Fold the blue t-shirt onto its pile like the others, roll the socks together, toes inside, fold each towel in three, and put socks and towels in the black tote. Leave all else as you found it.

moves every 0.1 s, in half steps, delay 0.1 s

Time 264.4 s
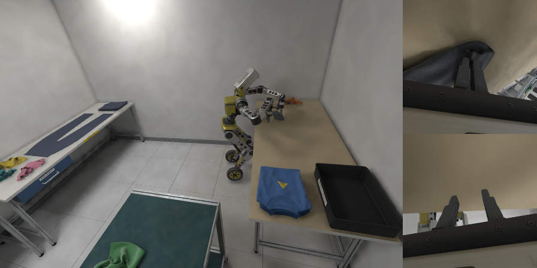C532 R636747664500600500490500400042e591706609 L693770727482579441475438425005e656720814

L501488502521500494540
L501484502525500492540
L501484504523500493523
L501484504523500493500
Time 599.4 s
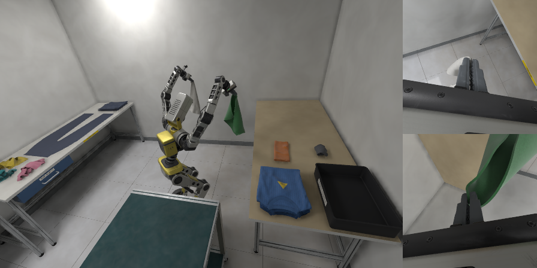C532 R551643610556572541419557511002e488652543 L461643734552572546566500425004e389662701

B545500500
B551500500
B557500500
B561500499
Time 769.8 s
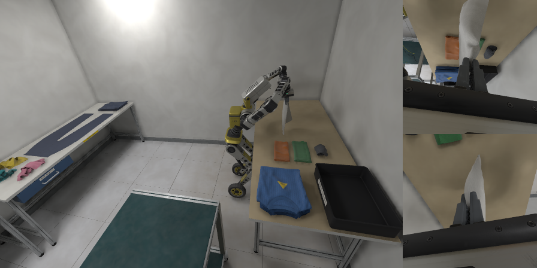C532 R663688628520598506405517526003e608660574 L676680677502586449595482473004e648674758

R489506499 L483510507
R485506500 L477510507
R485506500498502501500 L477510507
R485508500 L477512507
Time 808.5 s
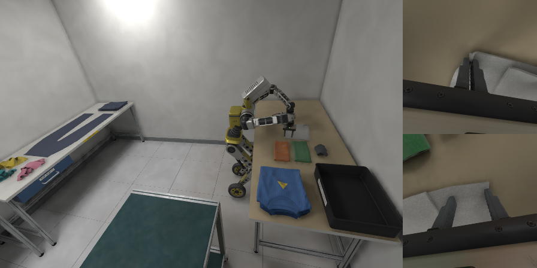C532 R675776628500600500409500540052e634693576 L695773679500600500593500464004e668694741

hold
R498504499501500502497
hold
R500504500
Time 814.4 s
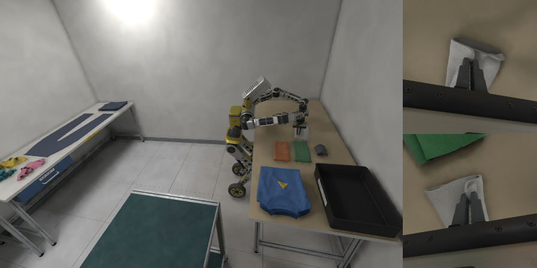C532 R694767619500600500409500542006e636695579 L720763667500600500591500458004e673697721

R505508496 L513518496
R505510496 L511518496
R508510498 L511518495
R508510498 L511518495
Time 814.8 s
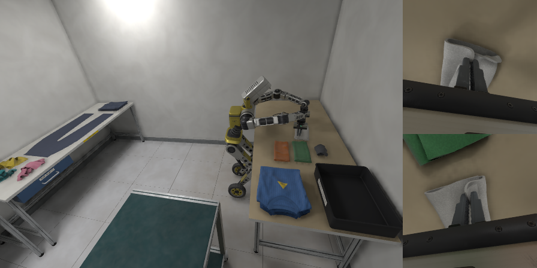C532 R695769619500600500409500542006e637696580 L723767666500600500591500458004e673700717

R506510498 L511518495
R505510496 L511516496
L505510496
L502504499
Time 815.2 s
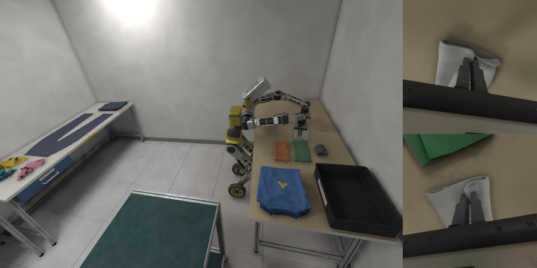C532 R697771618500600500409500542006e637697581 L725770665500600500591500458004e674703714

hold
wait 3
L502500499
hold
hold
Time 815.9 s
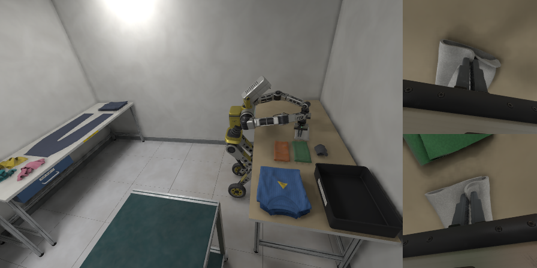C532 R697771618500600500409500542006e637698581 L725771665500600500591500458004e674703714

hold
R504502499 L502500499499500498500
R507502496 L504500499498500494500
R509502495 L504500499498500492500
R509500495 L504502499498500494500
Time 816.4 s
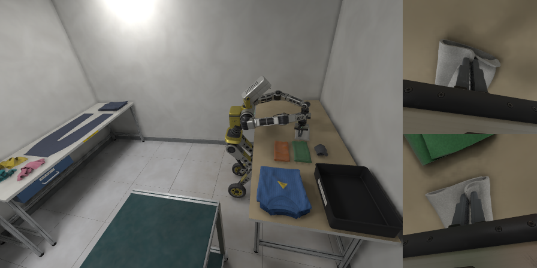C532 R697771618500600500409500542006e638698581 L726771664503600499591497458004e674703715

hold
R504500499
hold
hold
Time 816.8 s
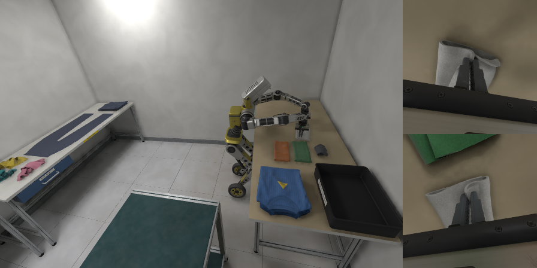C532 R699771617500600500409500542006e638699582 L726771664505600498591495458004e674702716

R502500499500500500540 L502498499499500498540
R504500499500500500540 L504498499499500496540
R504498499500500500526 L504496499499500496540
R503498497 L504496499
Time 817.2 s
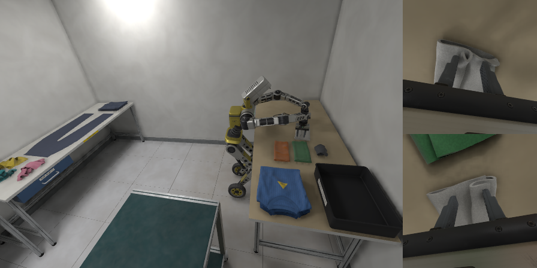C532 R699771617500600500409500542046e638699582 L727771664506600498591494458045e674702716

R503498497 L506496498499500498500
R504496499 L505496496499500496500
R504492499 L503494497499500496500
R506486498499500498500 L504488499499500496500
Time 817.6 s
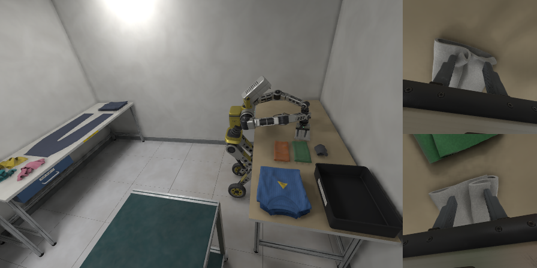C532 R700770616500600500409500542050e638699582 L728770664508600497591491458050e674702716

R506484498499500496500 L504486499499500496500
R506484498499500496500 L504486499498500494500
R505486496499500496500 L503486497498500494500
R505486496 L506486498499500496500
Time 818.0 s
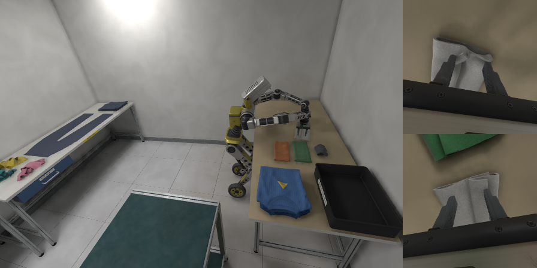C532 R701767616502600499409502542050e638697582 L728767663512599496590488459050e674700717

R507484496499500496500 L507486496499500496500
R511482495498500494500 L509484495500500494500
R513482494498500494500 L509482495500500492500
R513484494498500494500 L509484495498500494500
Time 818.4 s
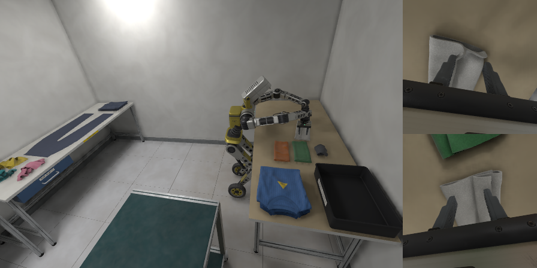C532 R703763615506600498409506542050e637696582 L730763663516599496590484459050e673698717

R511484496498500494500 L510486497498500494500
R511484496498500494500 L509486495498500494500
L506490498
L504496499
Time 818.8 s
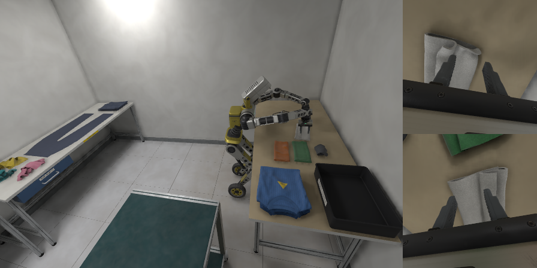C532 R705760614510599497410510541050e637694582 L732760662520598495589480459050e673697717

R500500500
hold
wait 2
R487500506499502496460 L484500503498502499460
R476500511496502493460 L468500506498502499460
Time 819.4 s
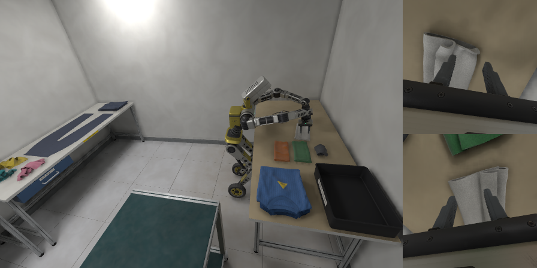C532 R705760614510599497410510541050e637694582 L732760662520598495589480459050e673697717

R471500513495502491468 L462498505498502499468
R469500514495502491500 L462500505498502499500e492480530
R470500511496504493500 L462498505496504499500
R471500513494502494500 L462498505
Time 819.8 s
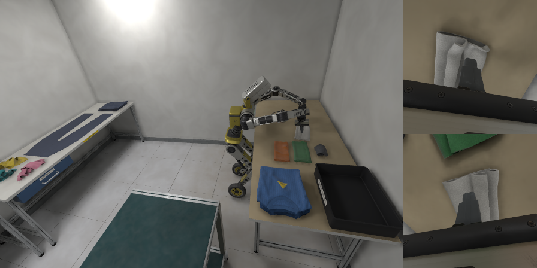C532 R700760617516599494411517543000e634689579 L725760663521597492588478458000e671693724

R469502514494502494500 L462500505498502501500
R471502513495502491500 L464502507498502499500
R474506512495502491500 L471506507496502495500
R478510511496502493500 L478512509496502493500
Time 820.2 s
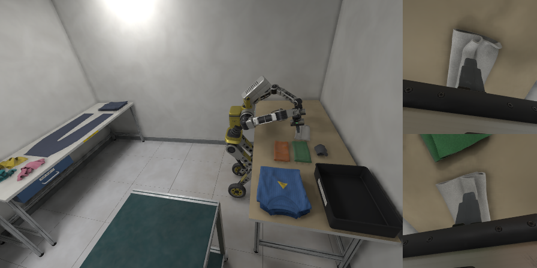C532 R693760619522597489413524543000e632685578 L717760664522597489587476457000e670691731

R480514510496500493500e496486507 L480514510496500493500
R482514510496500493500 L480514510496500493500
R480514510496500493500 L480514510496500493500
R482516510498500492500 L484516509496500493500
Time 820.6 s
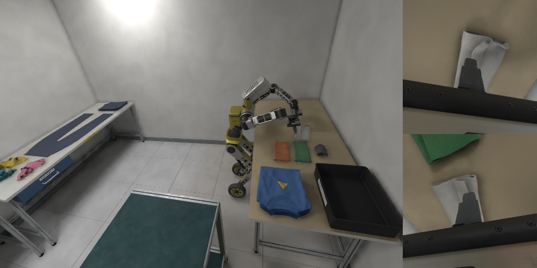C532 R689763622527595486415531543000e631682579 L712763666527595486585470457000e668690736

R491516505498498494500 L491516505496500495500
R502516499497500497500 L500514500499500496500
R505516496497500497500 L505516496499500498500
R505514496 L505516496499500498500
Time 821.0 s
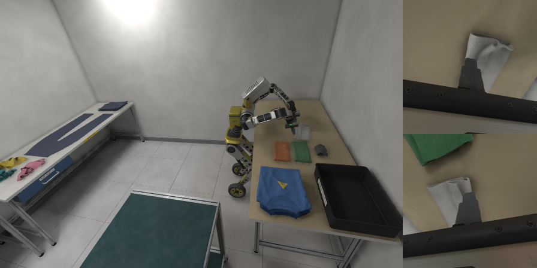C532 R687766623531594484416535542000e631682580 L710766667531594484584465458000e667691739

R506514498499500498500 L506516498499500496500
R506514498499500498500 L506514498e503502495
R507512496 L507512496e503500491
R508508493 L509508495
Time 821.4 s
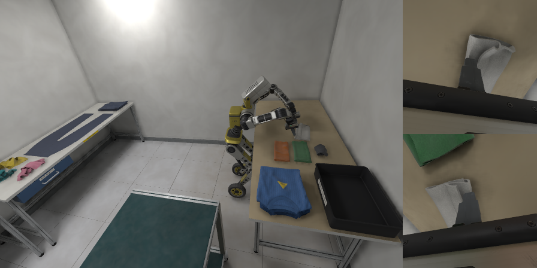C532 R688769622533593483417537542000e632684580 L711769666533593484583463458000e668692738

R511506495 L509506495
R509506495 L509506495501500502500
R509506495501500502500 L510506493
R509508495 L509506495501500502500
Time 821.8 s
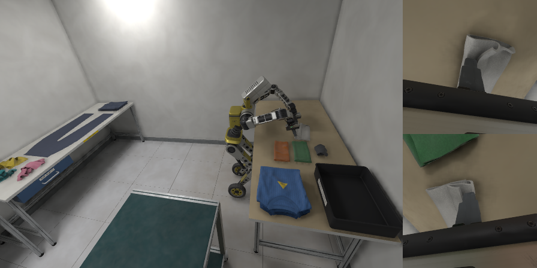C532 R690771621533593483417537542000e633685580 L713771665533593484583464458000e669693736

R508506498501500502500 L507506496
R506506498501500502500 L503506497501500502500
R504508499502500501500 L504508499501500502500
R502508499502500501500 L504508499501500502500
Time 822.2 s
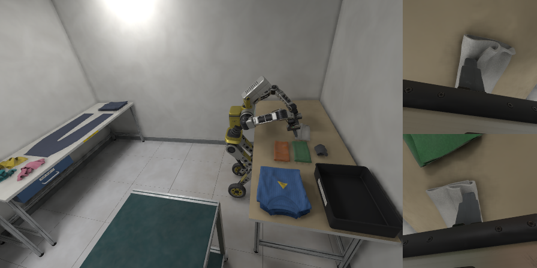C532 R692772620532593484416536542000e634687580 L715772664531594484584465458000e670694734

R501504498501500502500
hold
R500502500
hold
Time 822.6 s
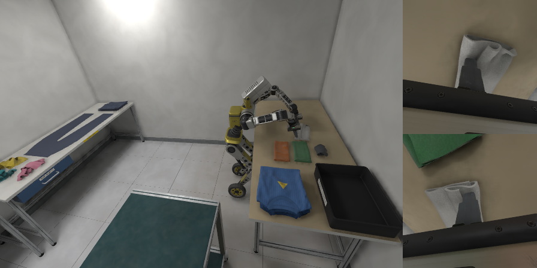C532 R692773620531594485416534542000e634688580 L715773664531594484584466458000e670695734

hold
hold
R500502500501500502500 L500502500501500502500
R500504500501500504500 L500504500501500504500
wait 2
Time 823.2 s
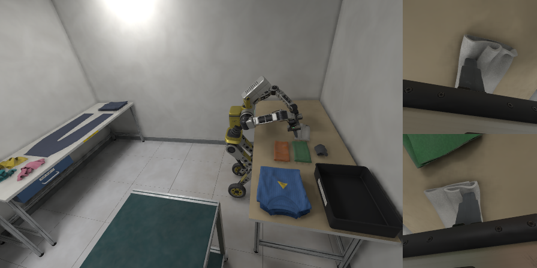C532 R692773620529594485415533542000e634688580 L715773664529594485584467458000e670695733

hold
hold
hold
L500504500
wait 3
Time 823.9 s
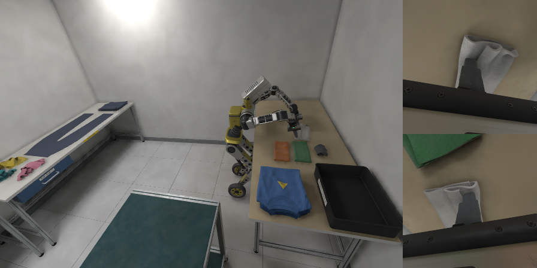C532 R692773620529594485415533542000e634688580 L715774664529594485584467458000e670695733

R505498496504500505526 L506498498504500505526
R509496495505500511500 L510496497507500510500
R507496496 L507498496
R502500499
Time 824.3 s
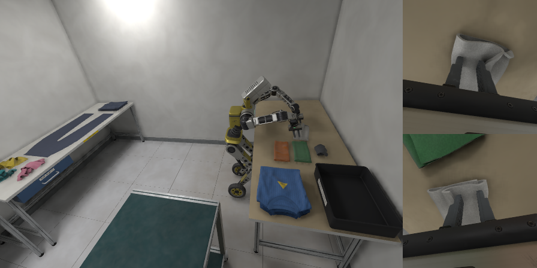C532 R693773619525596487414528543026e634689579 L716773664525596488586472457026e671696731

hold
hold
hold
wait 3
R507500496504500507525 L508500498502500508525
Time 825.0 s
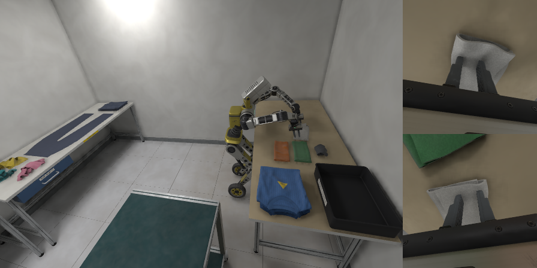C532 R693773619525596487414528543026e634689579 L716773664525596488586472457026e671696730

R511500495508500512500 L511498495506500513500
R509500495505500511500 L508500493505500511500
R502500499501500504500 L501502498
hold
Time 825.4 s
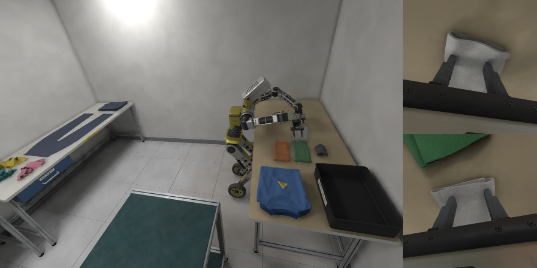C532 R695772619518598491412520544051e635692579 L718773663518598491587480456051e672697727

hold
hold
hold
R505502496504500505525 L506500498503500503525
R511502495505500509500 L511500495505500509500
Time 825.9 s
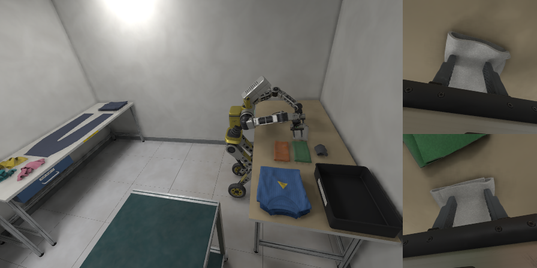C532 R695772619518598491412520544053e635692579 L718773663518598491587480456051e672697727

R509502495504500507500 L509502495
hold
L500502500500500500500
hold
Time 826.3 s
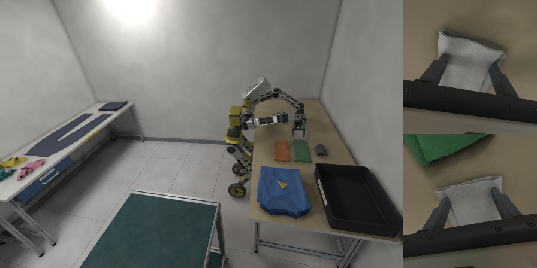C532 R696772618514599494412515544076e636694579 L719773662514599493588484456076e673698724

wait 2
R500492500 L500492500
R500484500 L500484500
R500478500 L500478500
R500480500 L502480499
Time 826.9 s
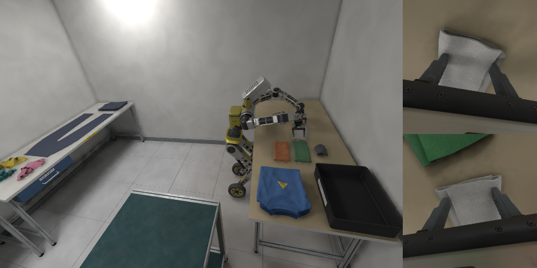C532 R696771618514599493412516544076e635693578 L719771662514599493588484455076e673698724

R502488499 L502486499
hold
L500500500
R500500500
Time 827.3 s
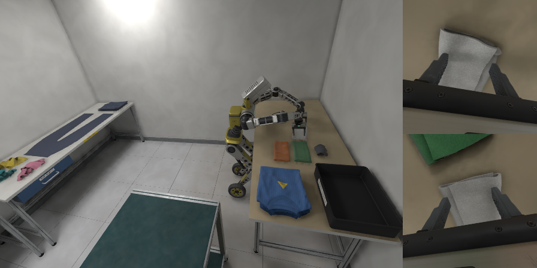C532 R696768618514599493412516544076e635692578 L719768662514599493588484456076e672696724

R500500500500504500494 L500500500500502500494
R500498500502516501500 L501498502500514500500
R500496500505528503500 L501496502500528500500
R500494500505534503500e500492508 L502494499500534500500
R500494500507534502500 L502494499502536499500
